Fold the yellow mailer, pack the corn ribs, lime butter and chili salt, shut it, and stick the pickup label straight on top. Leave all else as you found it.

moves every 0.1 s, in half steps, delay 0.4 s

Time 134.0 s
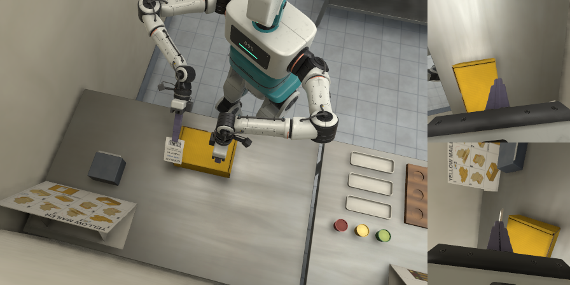C568 R460809379482564425515577562000e433753494 L499809358491598485478483404000e580733361

R559508503
R536506502
hold
hold
hold
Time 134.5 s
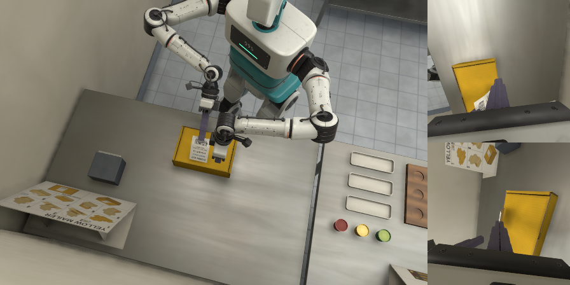C568 R484810380482564425515577562000e439753479 L500809358491598485478483404000e580733361

hold
R498516499
R497530501
R499534508
R502532516
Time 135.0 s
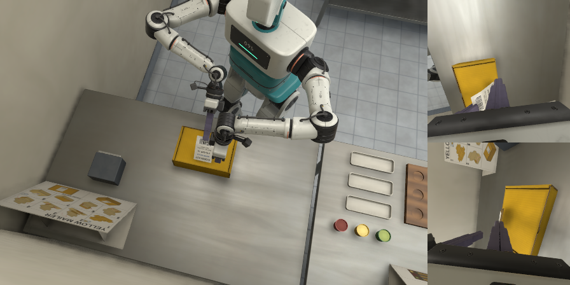C568 R487811381482564425515577562000e441754476 L499809358491598485478483404000e580733361

R505530519e497512503
R506530518
R505530515
R502530512 L495504502
R501528507 L475528513499500497500
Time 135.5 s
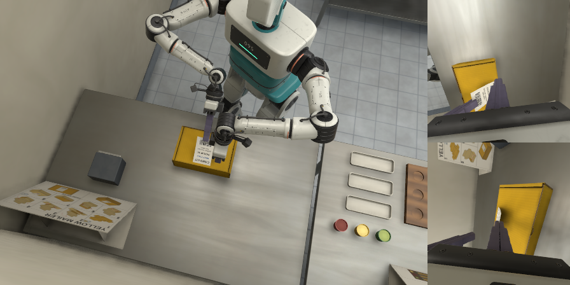C568 R487819383482564425515577562000e440758476 L499809358491598485478483404000e580733361

R500526504 L453554524498500495500
R499524502 L439572531498502495500
R499522502 L439576533498502495500e413526518
R499512502 L454568528e433524516
L473554519e462522508
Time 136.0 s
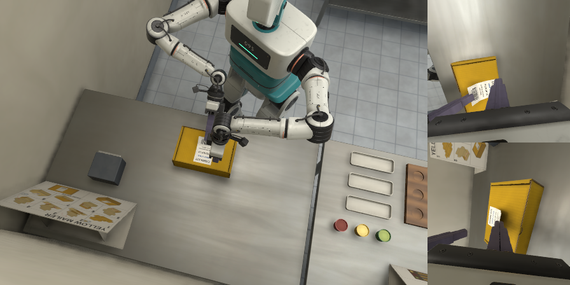C568 R488827386482564425515577562000e440763477 L496813360492598484478483404000e576734361

R499510502 L490542509
L497532501
L500518500500500500500
hold
hold
